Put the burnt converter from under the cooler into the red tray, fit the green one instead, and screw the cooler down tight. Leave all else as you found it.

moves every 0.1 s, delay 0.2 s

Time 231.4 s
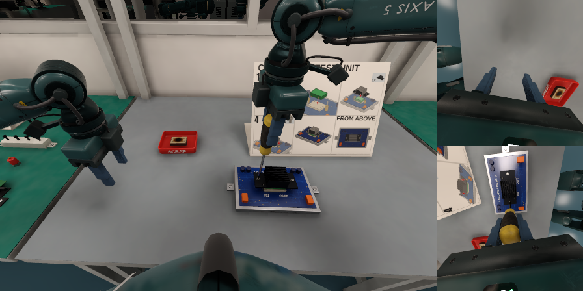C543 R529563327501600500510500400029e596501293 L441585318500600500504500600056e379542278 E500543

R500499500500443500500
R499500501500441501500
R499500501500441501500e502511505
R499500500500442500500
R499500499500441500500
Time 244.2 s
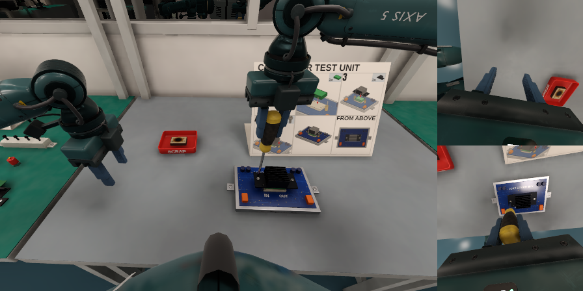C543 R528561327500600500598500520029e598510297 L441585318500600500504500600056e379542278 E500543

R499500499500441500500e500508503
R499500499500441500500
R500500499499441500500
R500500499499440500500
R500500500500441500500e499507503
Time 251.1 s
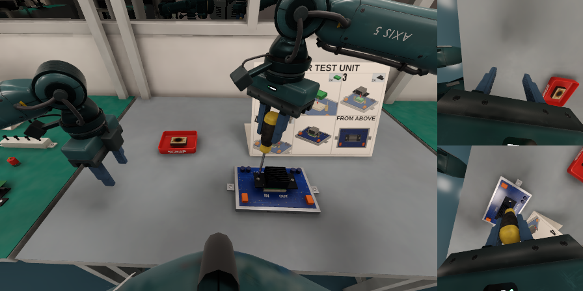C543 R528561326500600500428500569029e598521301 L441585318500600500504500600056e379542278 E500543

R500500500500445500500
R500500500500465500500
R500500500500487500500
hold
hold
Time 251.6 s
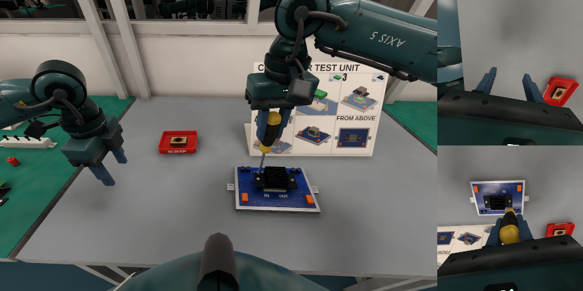C543 R528561326500600500402500480029e598524302 L441585318500600500504500600056e379542278 E500543

hold
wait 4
R500505499500495500500
R501510499500492500500
R501510500500501500500
R500507500500515500500
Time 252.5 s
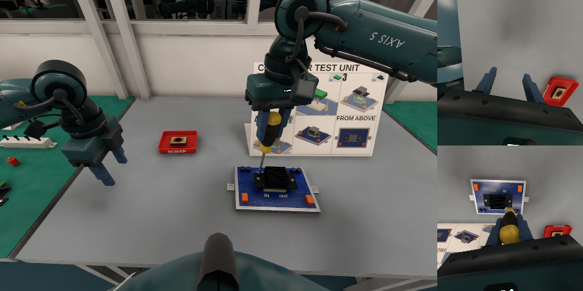C543 R528562326500600500403500476029e598525302 L441585318500600500504500600056e379542278 E500543

R499506500500534500500
R500506500500549500500
R500506500500557500500e501494498
R500506500500559500500e501491497
R500506501499558500500
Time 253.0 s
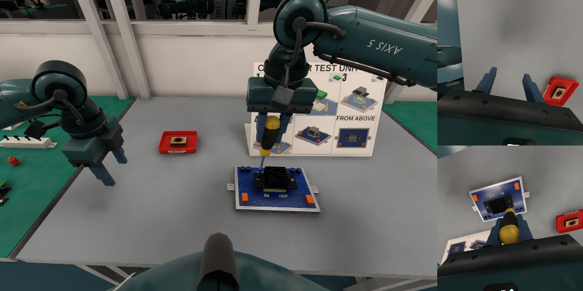C543 R528564326500600501401500516029e598525302 L441585318500600500504500600056e379543278 E500543

R500506501499559500500
R500506500500558500500
R499506500500558500500
R500506501500558500500e500493498
R500506501499559500500e499492498
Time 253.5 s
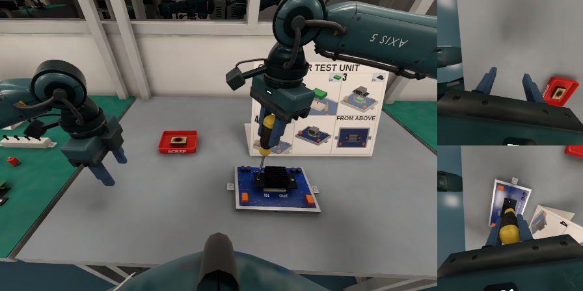C543 R528564326501600501477499597029e599520301 L441585318500600500504500600056e379542278 E500543

R500506501500559501500e501493497
R500506501500559500500e501493497
R500506501500558500500e500492497
R500506501500558500500
R500506501500559500500
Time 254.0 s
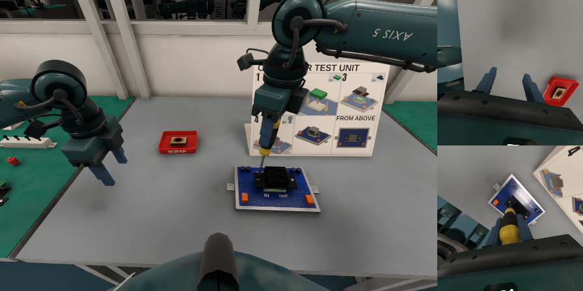C543 R528564327501600500566499575029e598516299 L441585318500600500504500600056e379542278 E500543

R500506501500559500500
R500506500500559500500
R500506500500555501500e501492496
R500506500500535501500
R500506501500514501500
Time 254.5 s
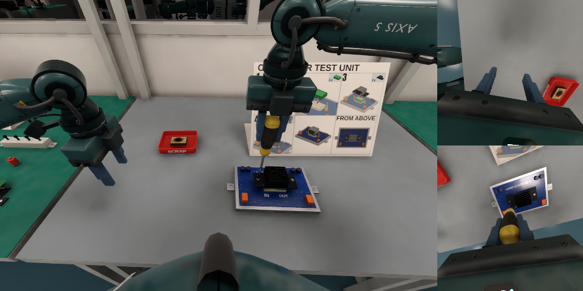C543 R528564327501600500598499479029e598512298 L441585318500600500504500600056e379542278 E500543

hold
hold
R500506501500500500500
R500506501500497500500
R500506501500497500500
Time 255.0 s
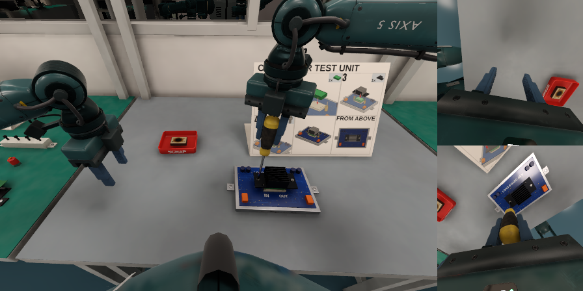C543 R529564327501600500589499454029e598510297 L441585318500600500504500600056e379543278 E500543

hold
hold
R500501501 L508493501500499497494
R500494501 L516485501500499493500
R500485500 L523477501501499489500
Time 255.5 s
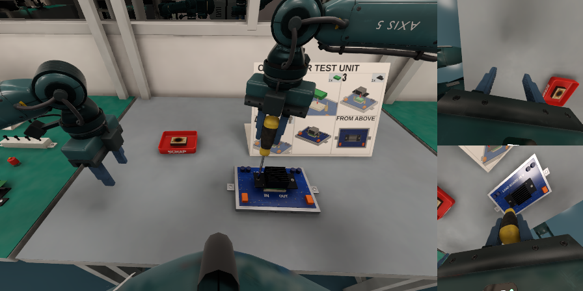C543 R528564327501600500590499457029e598510297 L442584318502600500504500600054e379542278 E500543

R500475500501500501500 L528473499501499486500
R502473499501497505500 L531470499501499485500
R503473500500495509500 L532469500501499485500
R496481498500494512500 L532469500501499485500
R488491497501494513500 L532469500501499485500
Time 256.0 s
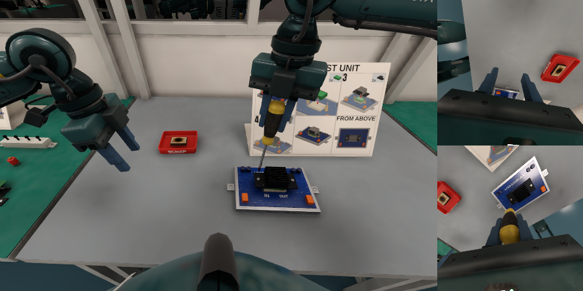C543 R529554327496600501591504459029e599508295 L455571318523597502502498600050e381541280 E500543

R484498497501493513500 L532469501501499485500
R483500497501493513500 L532469500501499485500
R482502496502493513500 L532469500501499485500e507493508
R482503496503494513500 L532471500500499485500
R482504497503494513500 L533483501500499486500
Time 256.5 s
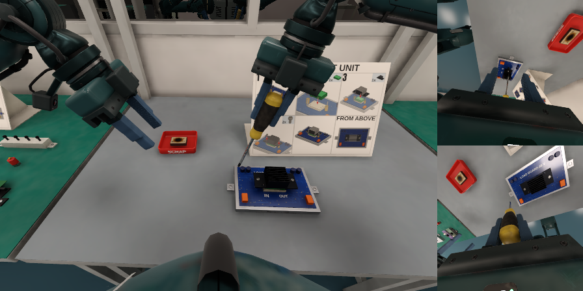C543 R522550325472596500592527471029e604512293 L472554318548587504499496600050e384539285 E500543

R482503497503494513500 L532496502500499488500
R482504497503494513500 L524506502501499493500
R481505497503494513500e505512500 L516511501
R481506496503494513500 L508509500500500499500
R481506496504494512500
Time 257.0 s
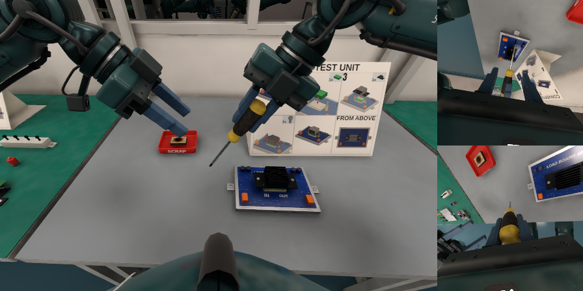C543 R511552323448585501584551485029e608520293 L488550319564577506496496600050e389539291 E500543

R482506497504495511500
R485506497503496510500
R488505498503497508500
R491503499502498506500
R495502499
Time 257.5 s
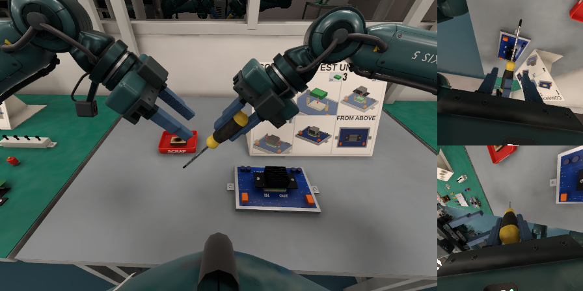C543 R502556322433574501574567495029e609527294 L489551319565576505497496600050e389540291 E500543

hold
R500500500500500501500
hold
hold
L505506501500500500497
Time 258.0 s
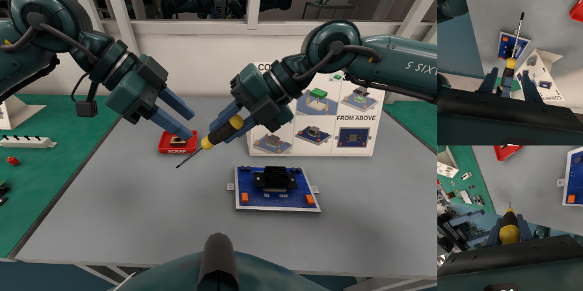C543 R501556322430572501571570497029e610528294 L489551319564576505497496600050e389540291 E500543

L511513501
L515518502
L516519502
L515518501
L513516501
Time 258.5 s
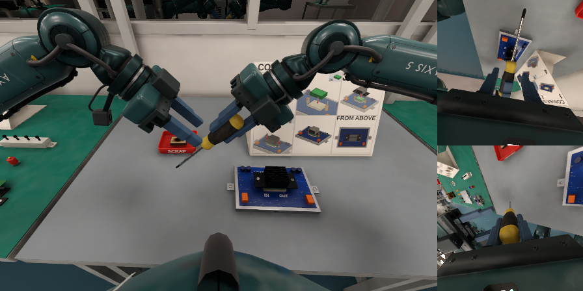C543 R501556322430572501572570497029e610528294 L493557320564576505497496600047e392542293 E500543

L510512501
L507508501
L504504500
hold
hold
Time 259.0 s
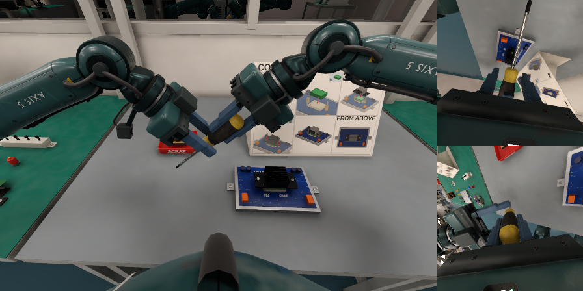C543 R501556322430572501572570497029e610528294 L499563320565576505497496600047e396545296 E500543

L499500500500500500460
L499500500500500500460
L500500500500500500460
L500500500500500500466
hold
R500500500
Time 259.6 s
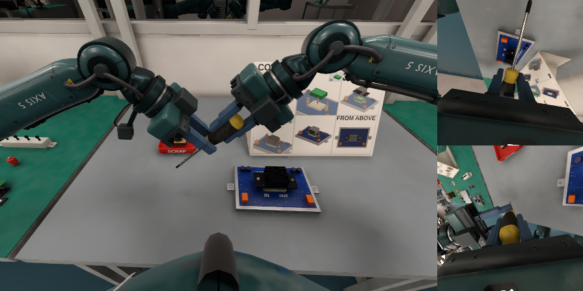C543 R501556322430572500572570497029e610528294 L499563320565576505497496600027e395545296 E500543

hold
hold
R500500500501500500517
hold
hold
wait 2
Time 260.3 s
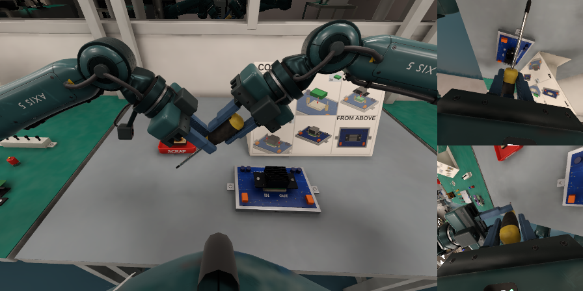C543 R501556322430572501572570497040e610528294 L499564320565576505497496600026e395545296 E500543

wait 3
R506494500
R514486500
R521478500
R526474500500500499500
R530474499499500496500
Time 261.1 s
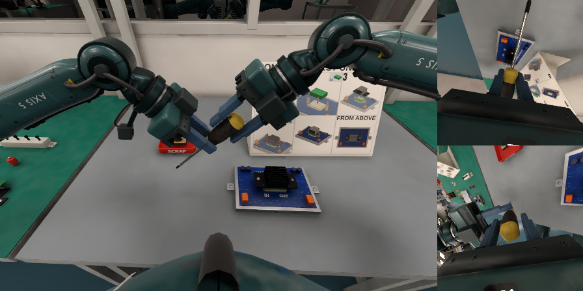C543 R505552321430572501572570497046e613527291 L499564320565576505497496600026e395545296 E500543

R532478498500500492500
R534490497500500488500
R536504494500499486500
R536513493499499485500e509494487
R535516492499500485500
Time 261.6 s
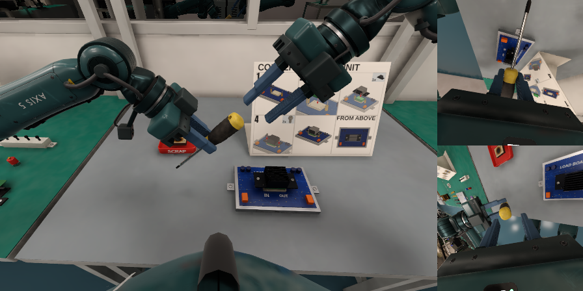C543 R522542320440580501580560497046e618523284 L499564320565576505497496600026e395545296 E500543

R535517492500500485500
R535518492500500485500
R536518492500500485500
R535517492500500485500
R535516492500499485500
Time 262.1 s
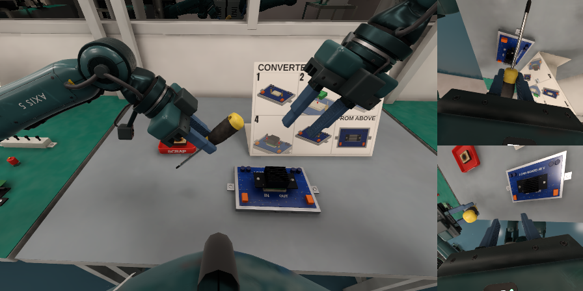C543 R539550317461592501592539497046e622523278 L499564320565576505497496600026e395545296 E500543

R535516492499499485500
R534516493499500486500
R531515493500500486500
R526512494500500488500
R519508496500500492500
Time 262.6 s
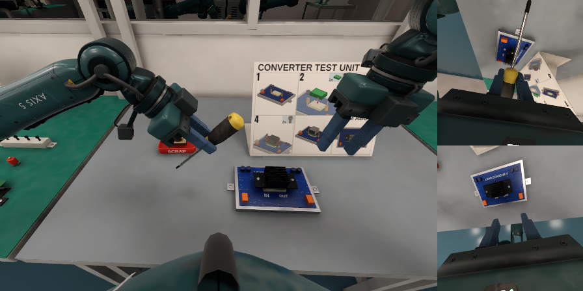C543 R558559313487599500599513497046e626525272 L499564320565576505497496600026e395545296 E500543

R511504498500500496500
R504502499
R500500500500500499500
hold
hold
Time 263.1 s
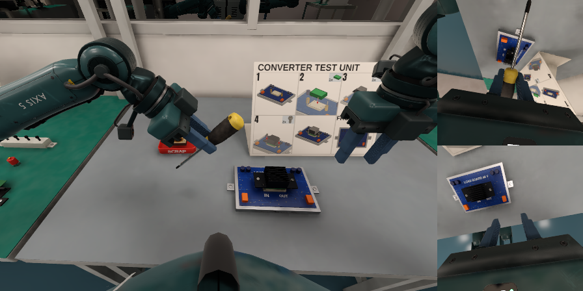C543 R567563311500600500600500497046e628526269 L499564320565576505497496600026e395545296 E500543

hold
B500500496
B500501489
B500501480
B499501473
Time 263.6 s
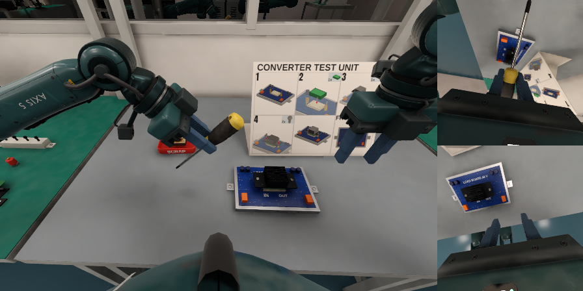C543 R567563311500600500600500497046e628526270 L499564320565576505497496600026e395545296 E500543

B499501466
B499502458
B499502451
B499503445
B499503439
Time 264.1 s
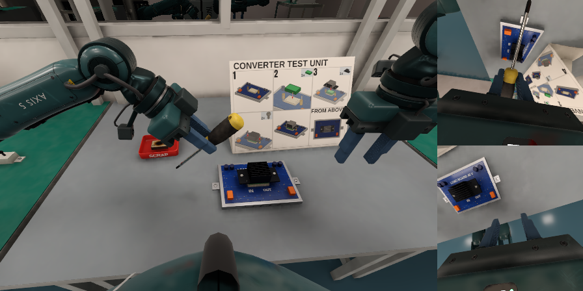C543 R567563311500600500600500497046e628526269 L499564320565576505497496600026e396545296 E500543

B499503433
B499503429
B499503425
B499504422
B499504419
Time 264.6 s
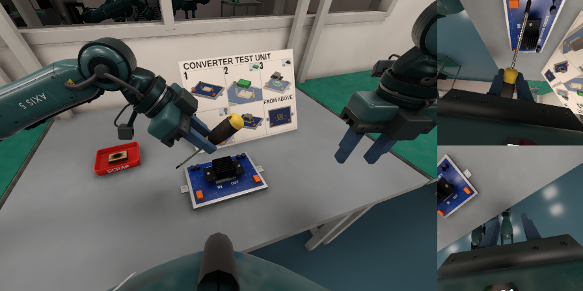C543 R567563311500600500600500497046e628526270 L499564320565576505497496600026e395545296 E500543

B499504417
B499503416
B499503416
B499504417
B498504418
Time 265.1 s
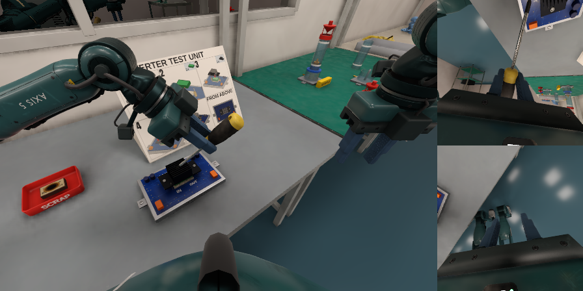C543 R567563311500600500600500497046e628526269 L499564320565576505497496600026e395545296 E500543

B498504420
B499503423
B499503427
B499503430
R500500499 B499503435
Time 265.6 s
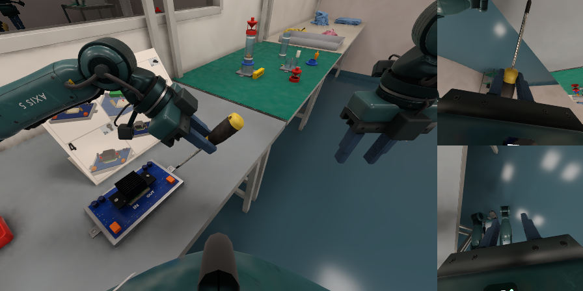C543 R567563311500600500600500497046e627526273 L499564320565576505497496600026e394545293 E500543

B499503441
B499502448
B499502454
B499502460
B500502468
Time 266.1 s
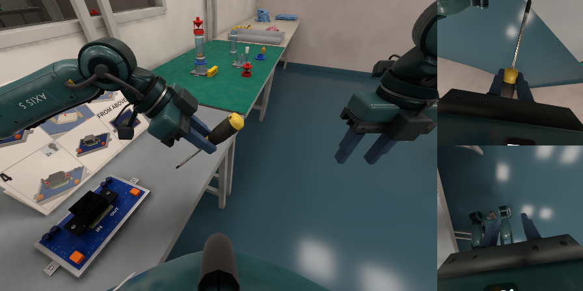C543 R567563311500600500600500497046e627526272 L499564320565576505497496600026e394545294 E500543

B500501476
B500500484
B500500492
R500500500
Re500497499
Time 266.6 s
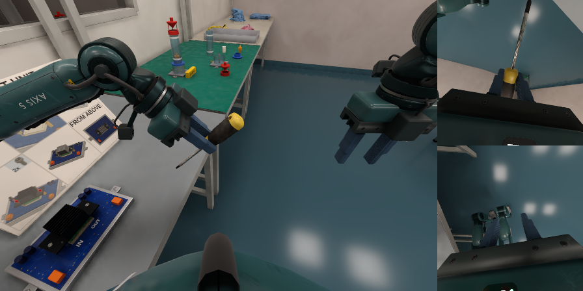C543 R567563311500600500600500497046e628526270 L499564320565576505497496600026e395545296 E500543

hold
hold
L499500499
L491500496499499501500
L481501492498498502500
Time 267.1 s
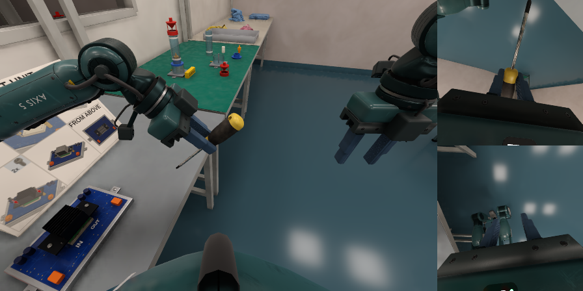C543 R567563311500600500600500497046e628526269 L499564320565576505497496600026e395545296 E500543

L470501488498498503500
L462502484497497504500
L455502481497496505500
L451503479496496505500
L450503478496496505500
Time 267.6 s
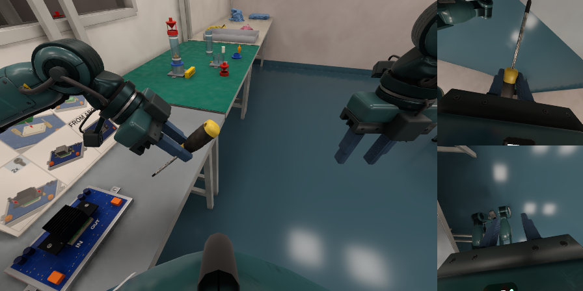C543 R567563311500600500600500497046e628526269 L485565314560580505492499600026e387545288 E500543

L450503478496496506500
L449503478496496506500
L449503478496496506500
L449503478496496506500
L450503479497496506500
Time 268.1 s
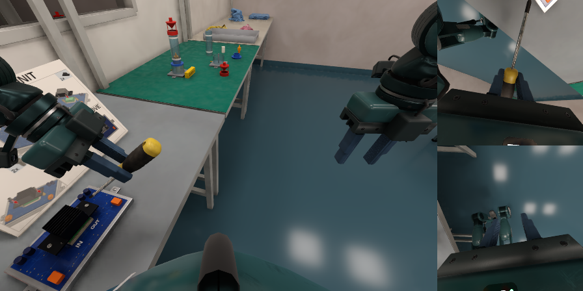C543 R567563311500600500600500497046e628526269 L458566303552585505484504599026e371542262 E500543

L449503479497495505500
L449503478497495505500
L449503478497495506500e505492448
L449503479497495506500
L450502479497495506500
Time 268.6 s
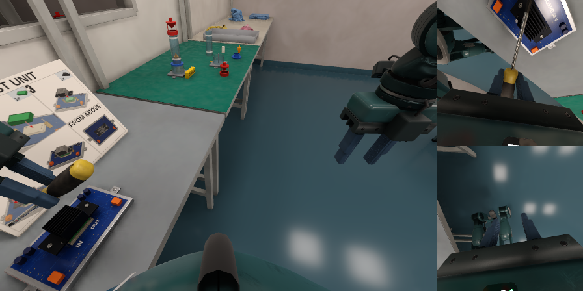C543 R567563311500600500600500497046e628526269 L428568290542591504474508596026e368534225 E500543

L449503478497495506500
L449503478497495506500
L449503479497495506500e512498471
L448503479497495506500
L449503479498495506500
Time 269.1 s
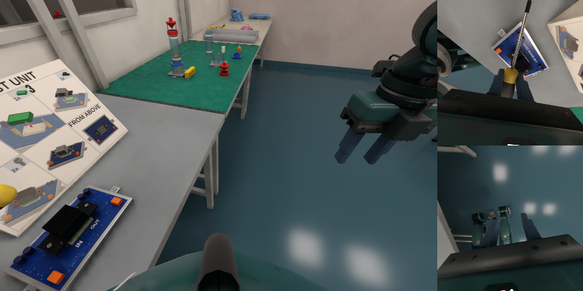C543 R567563311500600500600500497046e628526269 L402569278532595503464509593026e375531204 E500543

L449503479498495506500
L448504480498495506500
L447505484498495506500
L446507488498495507500e500498501
L446509494498495507500e496501506
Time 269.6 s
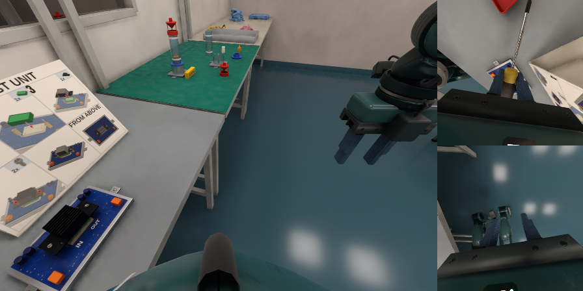C543 R567563311500600500600500497046e628526269 L377571269524597503455509589026e379530195 E500543

L446510499498494506500e492501513
L446512503498494506500e490501517
L447513507499495507500
L447513509499495507500
L447513509499494507500
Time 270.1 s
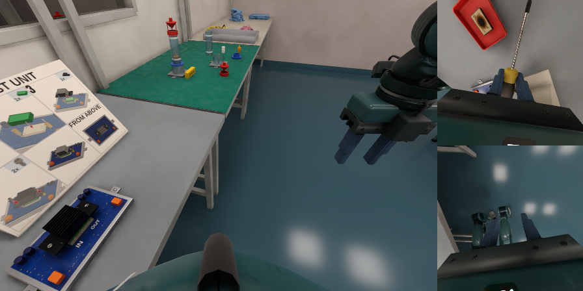C543 R567563311500600500600500497046e628526269 L346577267512599501445506583026e376530202 E500543

L447513509499494507500
L447514509499495506500
L448517510500495506500
L452521510500495507500
L460526508499495507500
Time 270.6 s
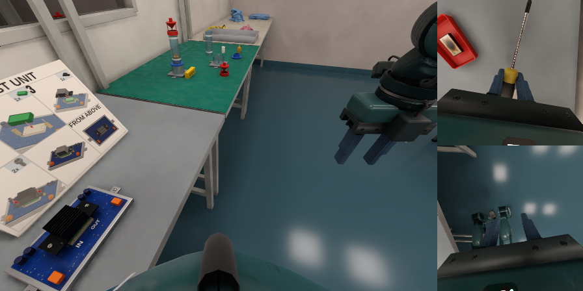C543 R567563311500600500600500497046e628526269 L317584272502600501436501577026e369532218 E500543

L468530507499496506500
L479530506
L488528505
L493523504
L495517503
